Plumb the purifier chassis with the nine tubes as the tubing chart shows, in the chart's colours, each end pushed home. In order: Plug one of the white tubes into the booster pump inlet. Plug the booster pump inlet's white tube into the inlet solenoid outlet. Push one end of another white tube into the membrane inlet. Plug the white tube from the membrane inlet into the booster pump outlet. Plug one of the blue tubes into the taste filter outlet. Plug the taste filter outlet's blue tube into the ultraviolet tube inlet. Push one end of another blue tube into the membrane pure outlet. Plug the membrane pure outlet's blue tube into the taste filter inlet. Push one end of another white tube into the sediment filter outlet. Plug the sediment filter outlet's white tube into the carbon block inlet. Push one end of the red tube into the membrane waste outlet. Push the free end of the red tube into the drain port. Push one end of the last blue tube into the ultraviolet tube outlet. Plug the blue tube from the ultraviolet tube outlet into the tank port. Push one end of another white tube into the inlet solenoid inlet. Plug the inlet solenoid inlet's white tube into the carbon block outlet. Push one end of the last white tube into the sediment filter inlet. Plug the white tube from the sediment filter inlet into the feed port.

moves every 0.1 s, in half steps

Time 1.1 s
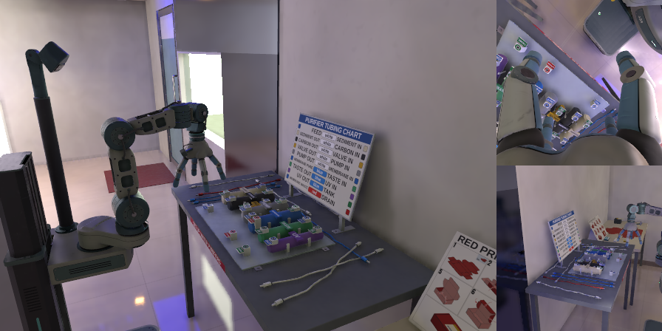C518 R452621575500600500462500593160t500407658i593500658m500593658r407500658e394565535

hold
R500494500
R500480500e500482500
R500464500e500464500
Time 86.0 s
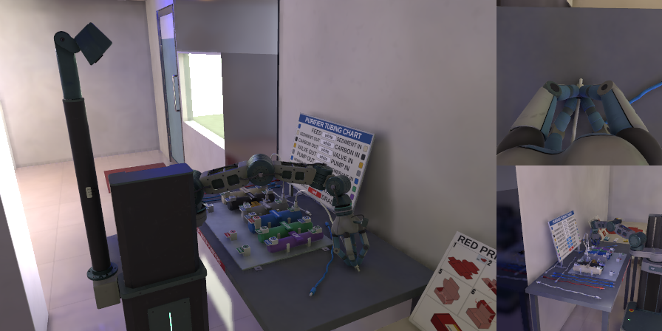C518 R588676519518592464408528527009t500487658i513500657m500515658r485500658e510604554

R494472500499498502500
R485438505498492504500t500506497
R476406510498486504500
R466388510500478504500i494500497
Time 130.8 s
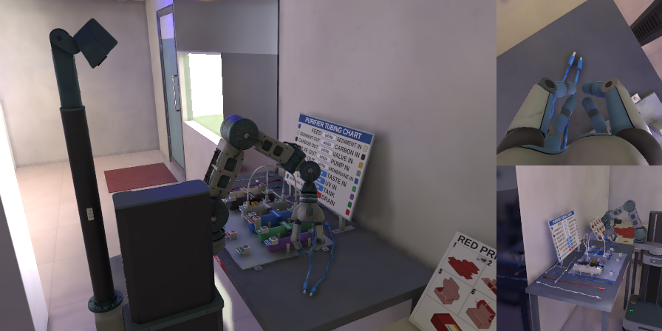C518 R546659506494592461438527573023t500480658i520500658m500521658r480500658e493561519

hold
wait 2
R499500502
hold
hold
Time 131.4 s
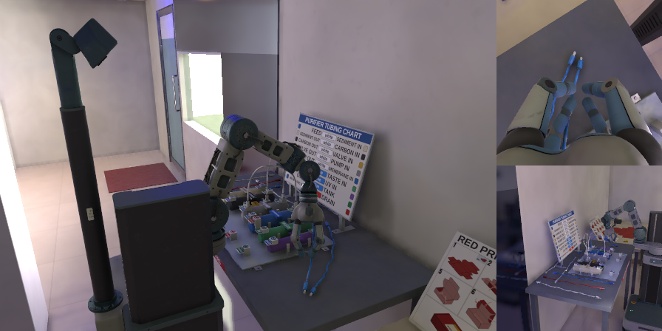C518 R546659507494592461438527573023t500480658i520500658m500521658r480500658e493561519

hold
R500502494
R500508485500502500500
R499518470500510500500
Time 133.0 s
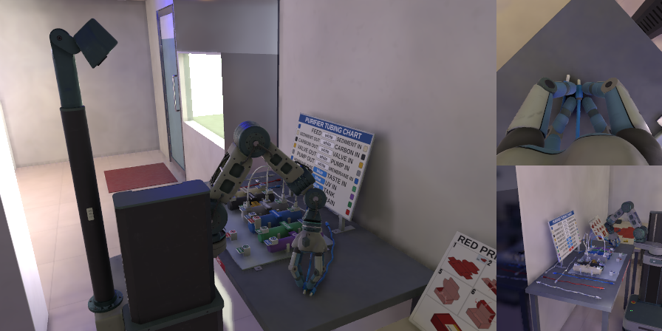C518 R543676490487592463453528584023t500480658i520500658m500521658r480500658e502565513

hold
R500500500
hold
Rt500505500i495500500m500495500r506500500
hold
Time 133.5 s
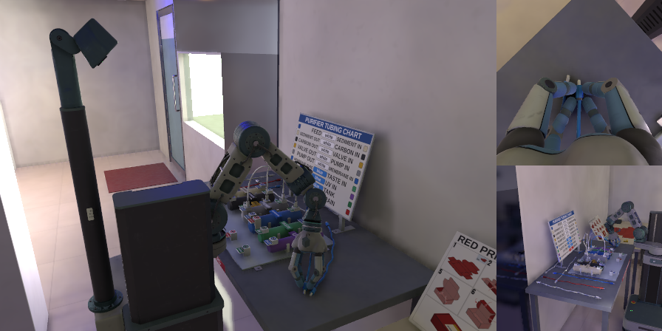C518 R543676490487592463453528584021t500480658i520500658m500520658r480500658e502565513

R500502500t500505500i495500500m500495500
Rt500505500i495500500m500494500r504500500
Rt500505498i492500496m500492496r508500496
Rt500511493i481500489m500482489r519500488
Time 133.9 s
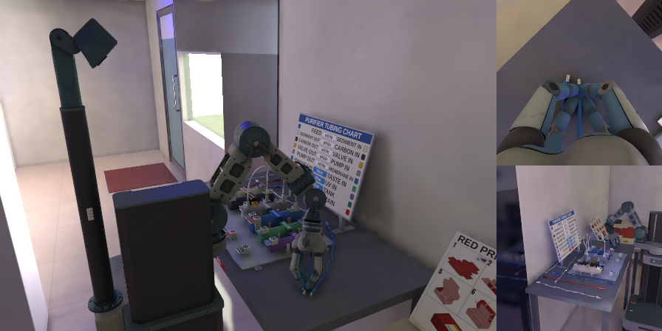C518 R543676490487592463453528584012t500485658i516500658m500516659r484500658e502565513

Rt500519488i471500481m500471481r530500481
R500502500t500517491i474500485m500474485r526500485
Rt500518490i471500482m500471482r529500482
R500504500t500519490i470500481m500470481r530500481
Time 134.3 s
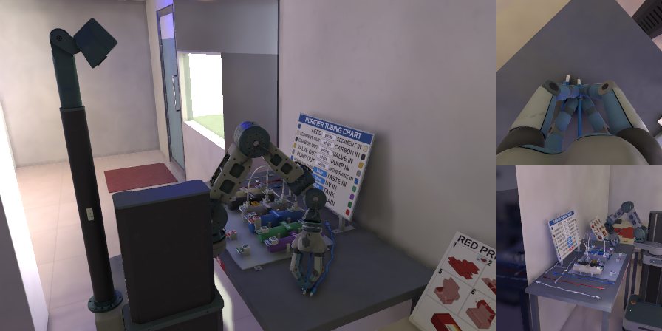C518 R543676490487592462454528584009t500487656i514500657m500515657r486500657e502566513

Rr530500480
R500504500
Rt500518489i471500481m500471481
Rt500517490i472500482m500472482r529500482
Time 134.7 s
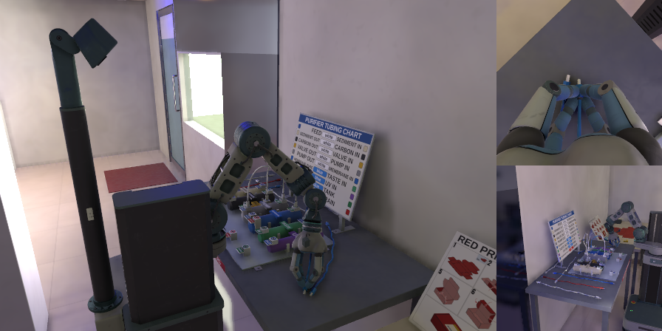C518 R543676490487592462454528584009t500487657i514500657m500515657r486500658e502566513

hold
Ri473500483m500473483r527500483
hold
R500500500t500516491i474500484m500474484
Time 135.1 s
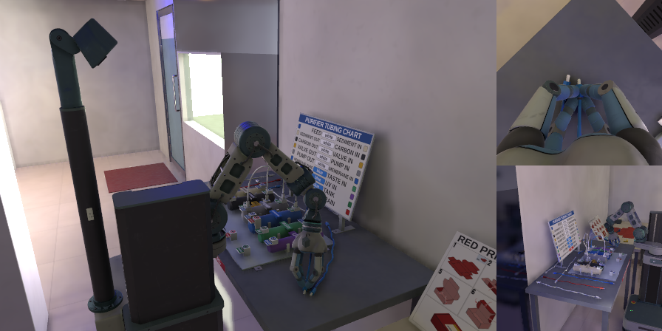C518 R543676490487592462454528584009t500487656i514500657m500515657r486500658e502566513

R498488499
R498468499505500498500
R500436500518498492500t500513493i477500486m500476486r525500485e440464456
R499410502533494488500t500505498i486500492m500484491r518500490e411454438
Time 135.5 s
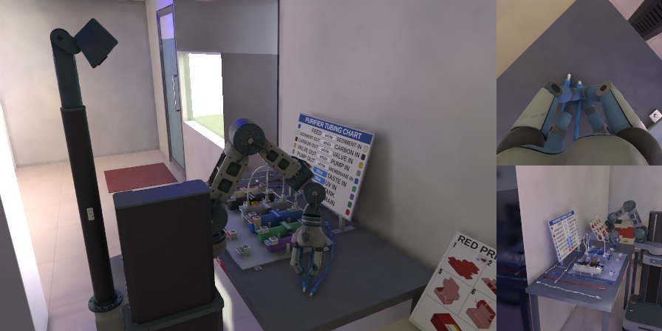C518 R543669491490594467454525585000t500493654i509500655m500512656r488500657e496562509

R501396513540488482500t500501500i492500496m500490495r512500494e392458443
R507398535541486478500t500499501i496500498m500494497r508500496e393472456
R516412561543486474500e411486468
R523430576546488473500
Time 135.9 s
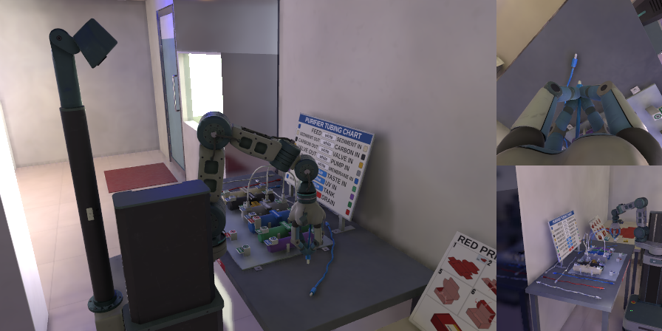C518 R546648499508600496448508585004t500491655i512500657m500514657r487500658e474555499

R526448590547490474500
R526460599550494479500
R529468605551498486500
R532476608551502491500
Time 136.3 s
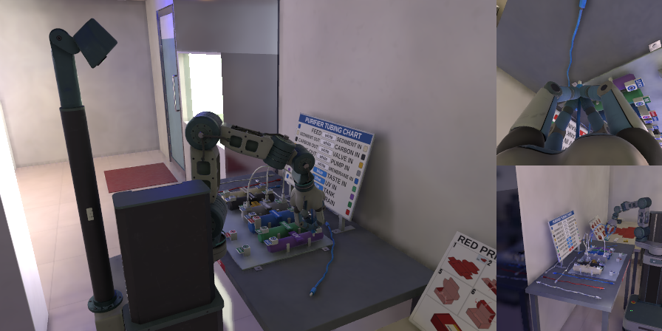C518 R552639520523593529444488582004t500491655i512500657m500514657r487500658e470555497

R532484612549506496500
R533494615542510502500
R532514612535514505500
R529532603527516507500
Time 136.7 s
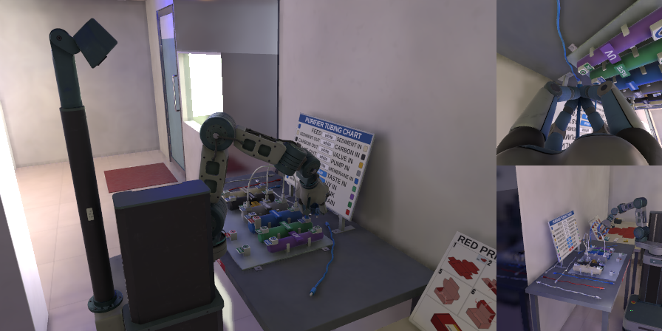C518 R559637544526581553450464579004t500491655i512500657m500514657r487500658e481556499

R519550575519514506500
R510558543511510505500
R503548519506506502500
R500532506502504501500
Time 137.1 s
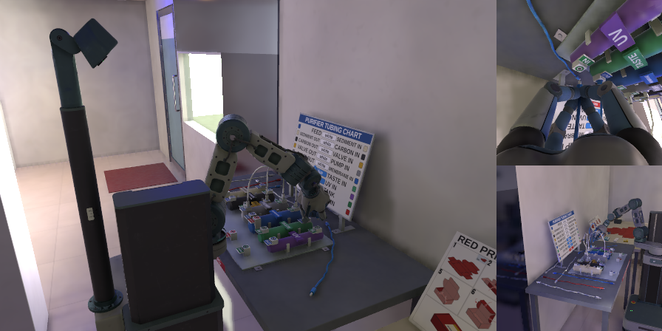C518 R562648555527576559458455579004t500491655i512500657m500514657r487500658e489559504

hold
R499504502
hold
R500500500
R500500500497500501500
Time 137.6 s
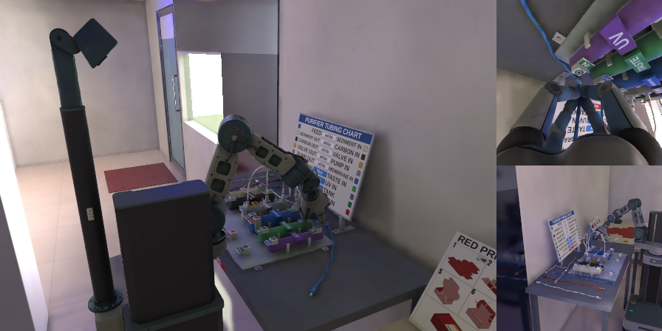C518 R562650555527576558459454579004t500491655i512500657m500514657r487500658e490559504

R501504503485500505500
R503506508474500506500
R503508508472500506500
R500508504478500506500
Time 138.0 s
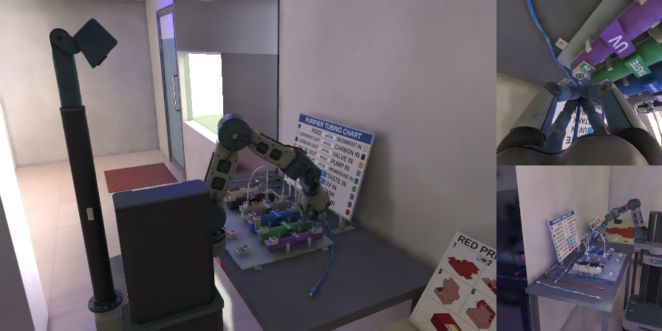C518 R562651556524585546460465585004t500491655i512500657m500514657r487500658e489559509

R500508500488500504500
R502510501
R499512502
R498512499
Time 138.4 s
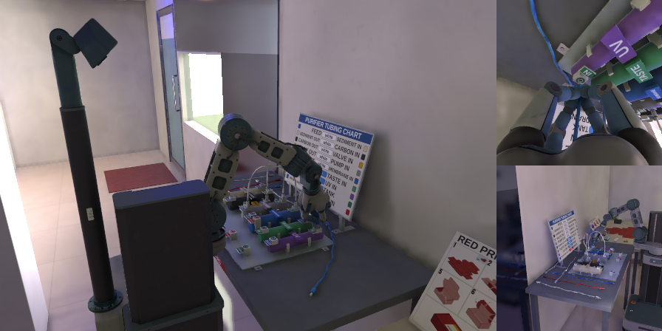C518 R562654556523588542461469587004t500491655i512500657m500514657r487500658e490559511

R498512499
R500512500
R500512500
R500512500
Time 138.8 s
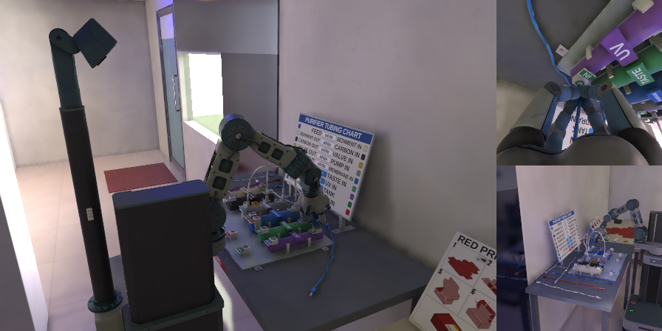C518 R562655556523588542460469586004t500491655i512500657m500514657r487500658e491559511

hold
R500500500
hold
hold
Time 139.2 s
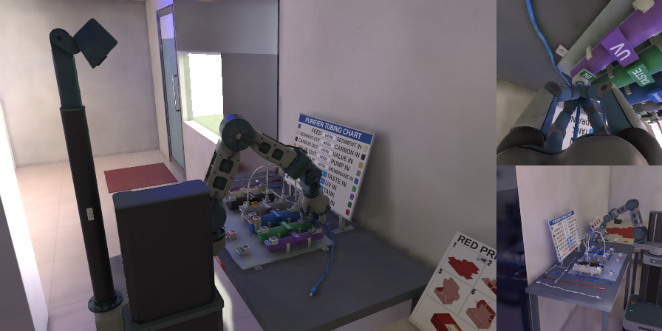C518 R562656556523588542460469586004t500491655i512500657m500514657r486500658e491560511

hold
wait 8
R501504498
R501510498
R500514500
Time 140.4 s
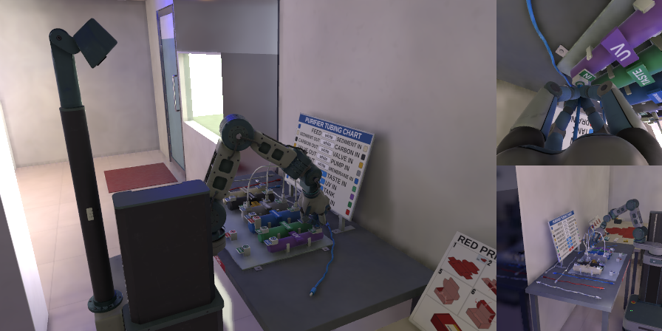C518 R562656556523588542460469586004t500491655i512500657m500514657r486500658e491560511

R500520500
R500524500
R498526499
R498526499
